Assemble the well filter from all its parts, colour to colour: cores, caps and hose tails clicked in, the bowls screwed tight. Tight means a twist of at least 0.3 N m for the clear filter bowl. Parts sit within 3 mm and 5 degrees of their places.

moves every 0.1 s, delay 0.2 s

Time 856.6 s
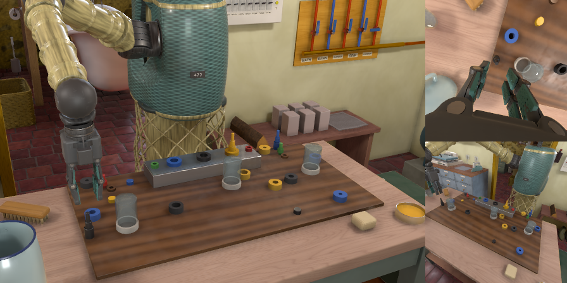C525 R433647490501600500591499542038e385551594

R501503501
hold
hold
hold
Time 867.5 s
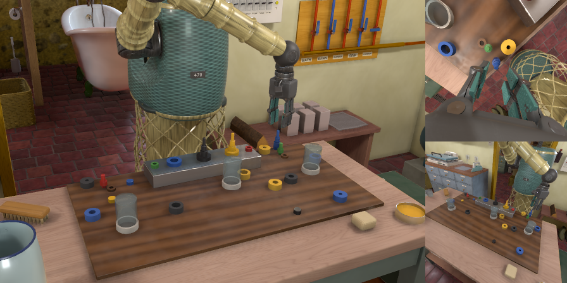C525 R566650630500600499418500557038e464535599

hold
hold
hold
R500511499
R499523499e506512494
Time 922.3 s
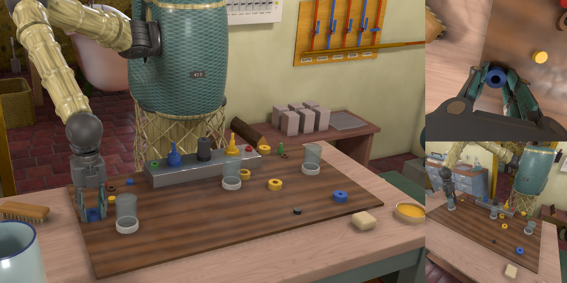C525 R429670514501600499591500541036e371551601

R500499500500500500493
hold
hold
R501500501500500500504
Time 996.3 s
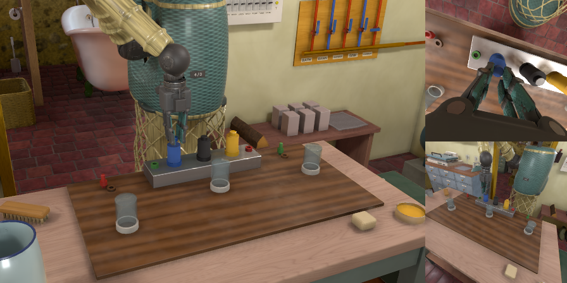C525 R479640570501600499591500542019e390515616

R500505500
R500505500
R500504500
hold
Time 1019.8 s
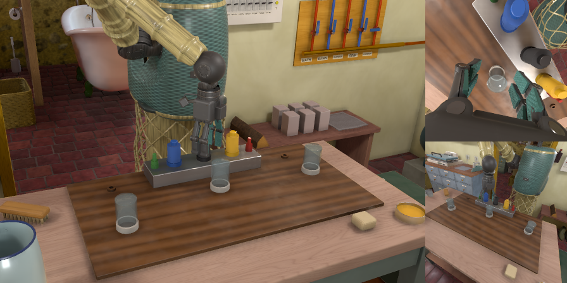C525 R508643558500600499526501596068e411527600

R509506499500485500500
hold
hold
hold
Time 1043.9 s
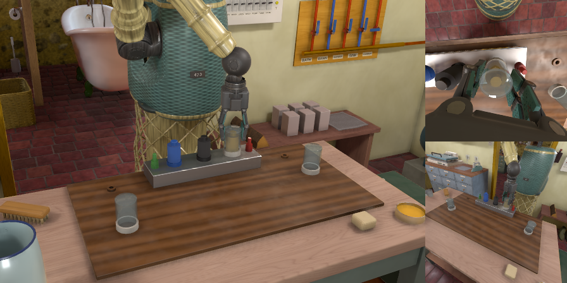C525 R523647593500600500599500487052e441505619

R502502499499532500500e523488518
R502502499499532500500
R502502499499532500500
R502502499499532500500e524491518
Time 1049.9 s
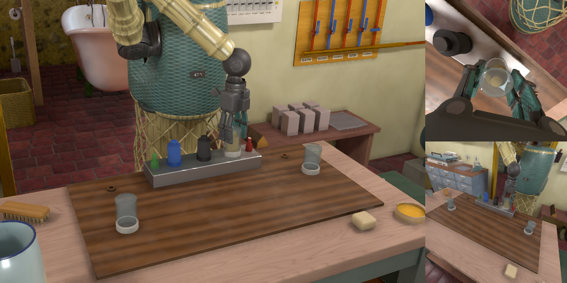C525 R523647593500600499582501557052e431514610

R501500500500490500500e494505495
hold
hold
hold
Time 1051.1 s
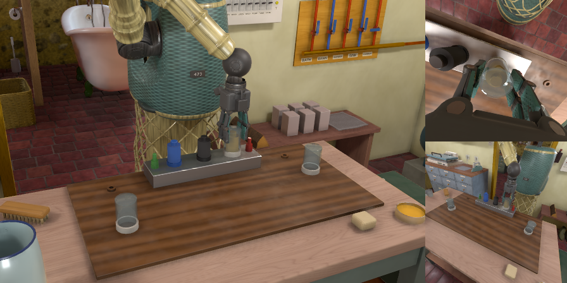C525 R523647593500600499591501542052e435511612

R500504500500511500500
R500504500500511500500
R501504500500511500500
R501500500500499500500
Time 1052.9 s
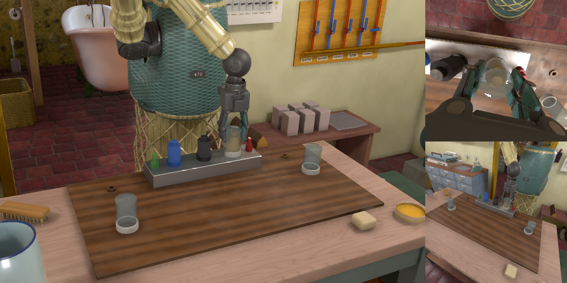C525 R523648593500600499597500526065e437509614

hold
hold
hold
R500488500e493497503
R500475500e487493507
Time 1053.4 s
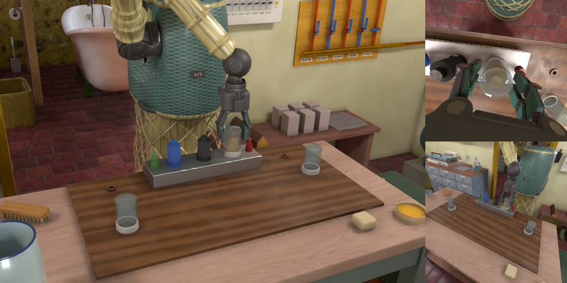C525 R523648593500600499597500525066e437509614

R501467500500498500500e484491509
R505466500500495500500e486493508
R515475499500489500500e496500500
R525486497500485501500e508507492
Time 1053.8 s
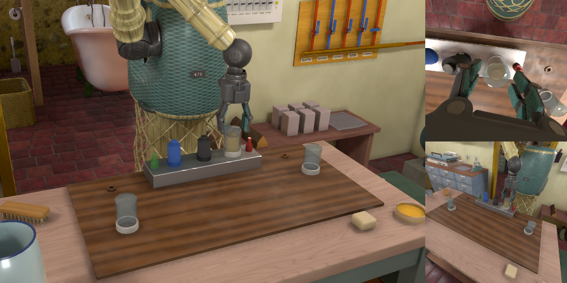C525 R524635593500600499596500528066e430506618

R532496496500483501500
R535502496500482500500
R534505496500482500500
R533507496500483500503e523519484
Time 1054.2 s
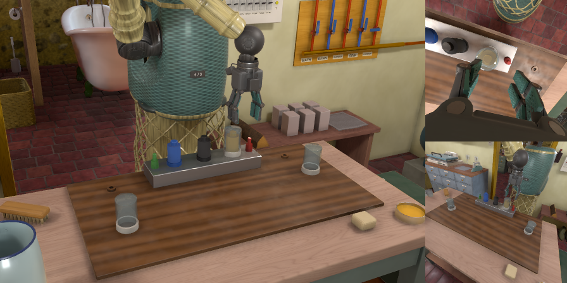C525 R535631592499600499587501549066e437510613

R533509496500483499500
R533510496500482499500
R533510497500482500500
R533511497500483500500e525521488
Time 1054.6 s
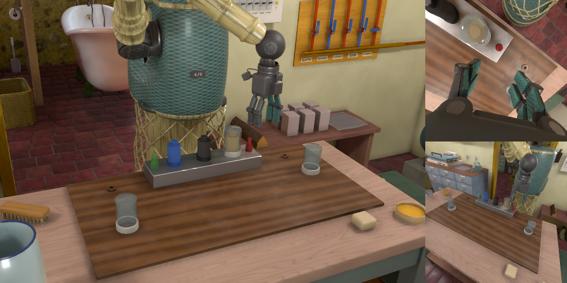C525 R550634591500600499571501570069e448518607

R532511496500483500500e523522488
R532511496499482499500e524522489
R532510496499482499500e524521491
R532511497500483500500e525522492
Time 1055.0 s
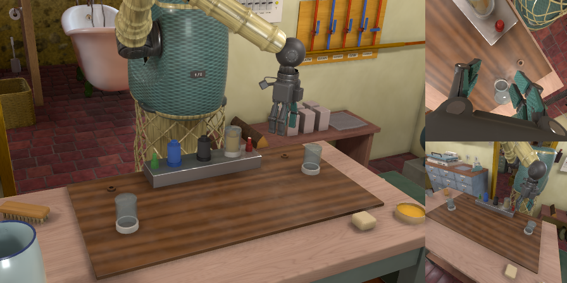C525 R566640589500600499546501589069e460528602

R533511496500483500500e526523493
R532511496500483500500e525522495
R527509497499485499500e521519497
R521507498499488499500
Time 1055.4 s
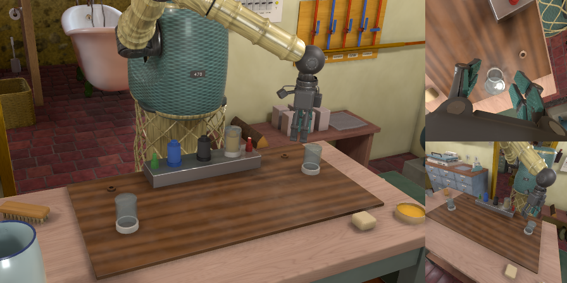C525 R579644588499600500524501597069e472538600

R511503499
hold
R500500501500500500500
hold
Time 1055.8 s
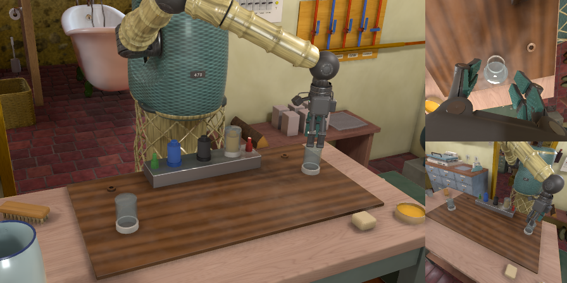C525 R587646588500600499510501599069e476542600

R500502500
R500507500
R499514500
R499520500
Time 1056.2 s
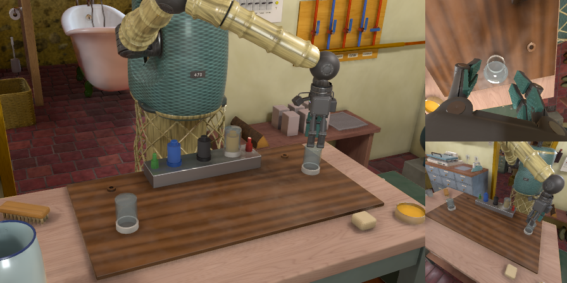C525 R587648588500600499510501599069e477543600

R500522500e502511495
R500517501
R500511501
R500506501
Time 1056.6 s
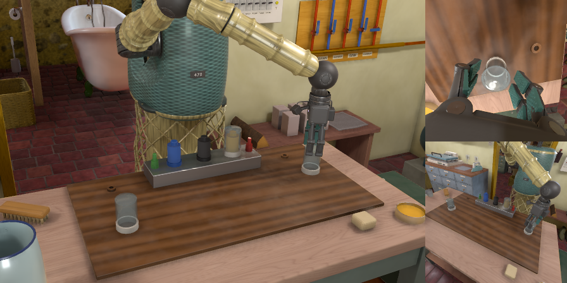C525 R587656588499600499510501599069e478547598

hold
hold
R500499500500499499476
R500499500
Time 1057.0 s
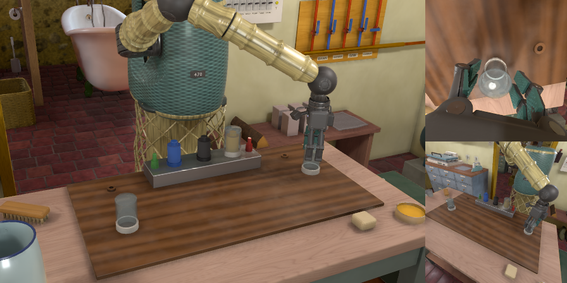C525 R587658588499600499510501599069e479548598

R500500500500500500500
R500500500
hold
hold
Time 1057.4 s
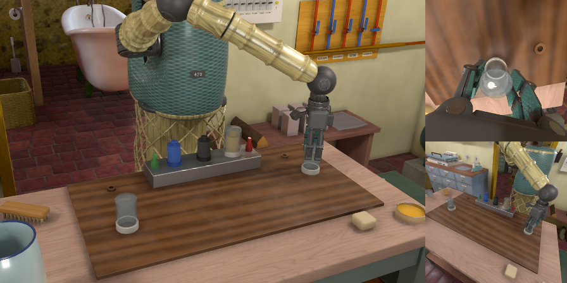C525 R586658588500600499509501600052e478548598

R500488500500493500490
R498474500500484500500
R494460501500475500500e482490498
R489453501500469500500e476489497
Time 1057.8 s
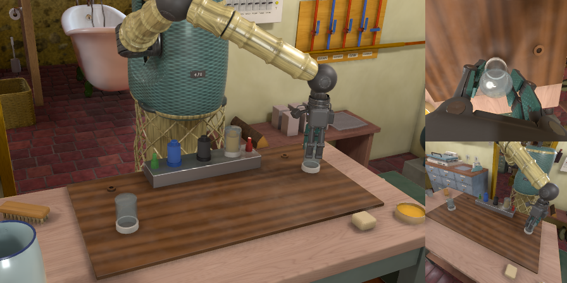C525 R586650588500600499492501600052e476546598

R483451499500467500500e470488497
R476454500500467501500e465488496
R467461501500467501500e460490495
R460466500501466501500e454492495
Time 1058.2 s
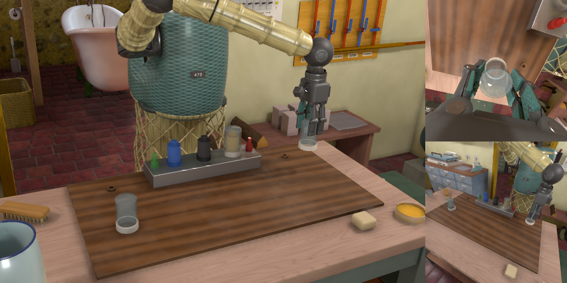C525 R579632588500600499450501587052e463540596

R455473500501466501500e450497494
R451480500501467501500e447501494
R449488501501467501500e446505494
R448493501501466501500e446508495
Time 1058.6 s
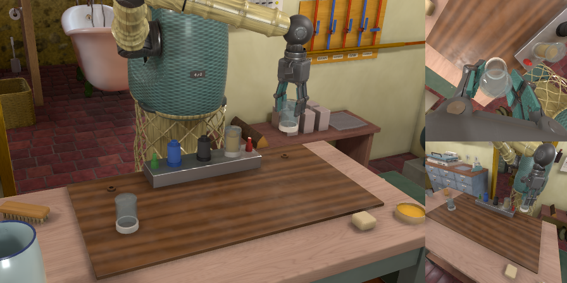C525 R559619587500600499414501550052e441538593

R447497500500466501500e446511497
R447499500500466501500e446514499
R446501501501467501500e446516501
R447502501501467501500e446517503
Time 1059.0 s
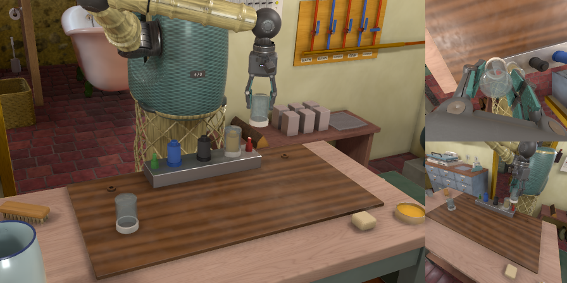C525 R533617586501600498400501494052e416543590

R447503500501466501500e447518505
R447504501501466501500e448519508
R450507501500468501500e452520509
R457511501500472501500e458519509
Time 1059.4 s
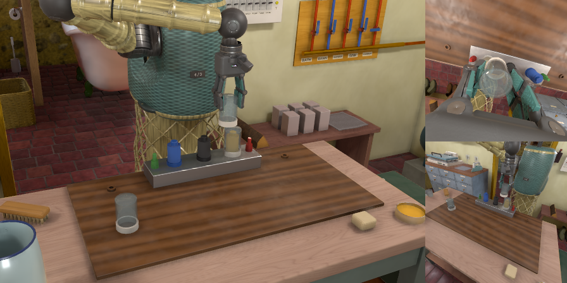C525 R512618585501600499413500450052e392551592

R471515500500480501500e472516506
R485516500501487501500
R495510500
R499503501500498500500
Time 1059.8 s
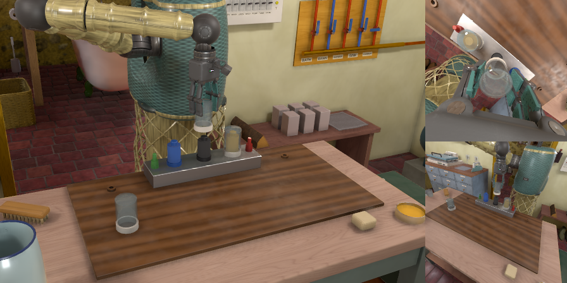C525 R499624584500600499434500425052e379558594

hold
hold
R505505496
R509511494
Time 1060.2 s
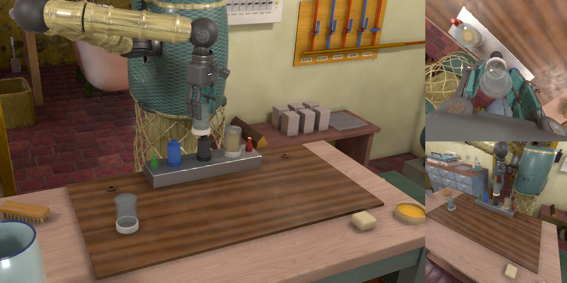C525 R498625584501600499435500424052e378558594

R507517496
R503520499e503509495
R500521500e501510496
R499522500e501511496
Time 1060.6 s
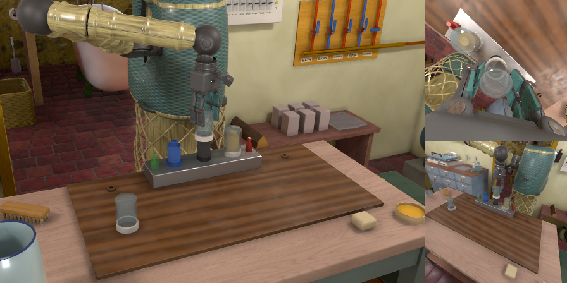C525 R501633583500600499435500424052e381561592

R500522500e501511496
R501521501e503510496
R500517501
R500512501
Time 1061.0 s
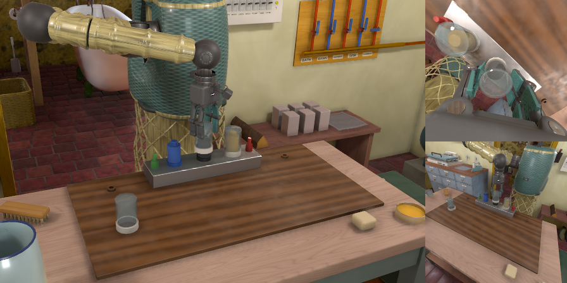C525 R501642583500600499435500424052e381565590

R500506501
hold
hold
R501501500
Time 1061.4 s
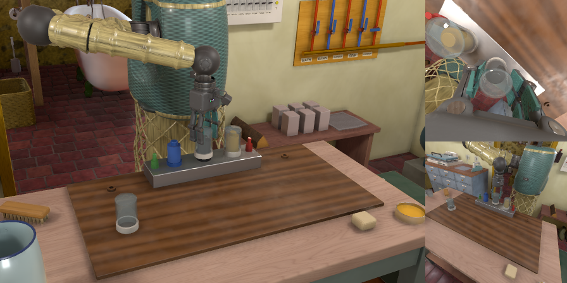C525 R500644583501600499435500424052e381566590

R501498500500500501500
R500497500
hold
R500499501
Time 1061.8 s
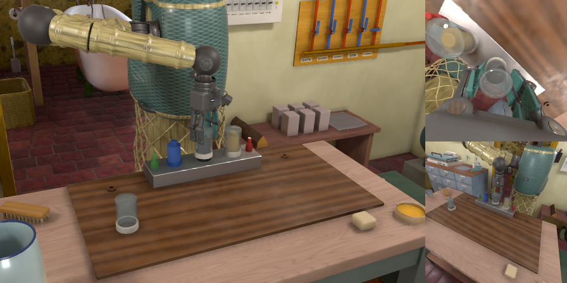C525 R501643583500600499435499424052e382566590

hold
hold
R501500500
R501501501
R501502501
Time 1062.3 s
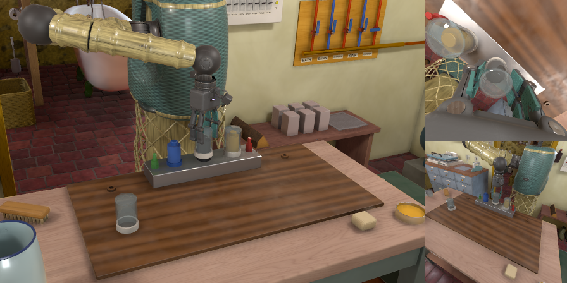C525 R501643583500600499435499424052e382566590

hold
R501502500
R501504500
hold
hold
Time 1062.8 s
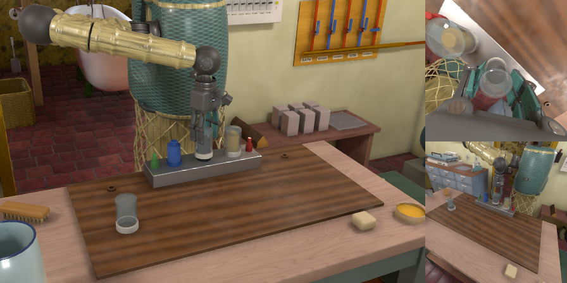C525 R501644583500600499435499424052e382566590

R501501500
R501498500
R500497500
hold
hold
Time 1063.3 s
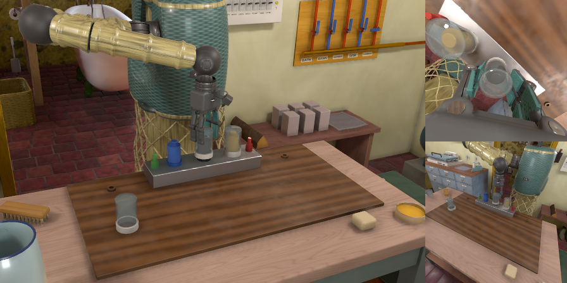C525 R501643583500600499435499424052e382565590

hold
R501501500
R501502500
R501502499
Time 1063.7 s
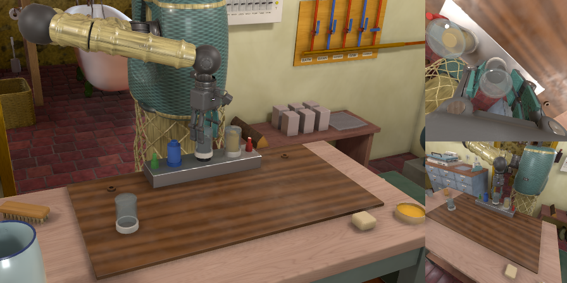C525 R501643583500600499435499424052e382565590

R501501499
R501502500e499504499
R501503500e499504499
Re500503499
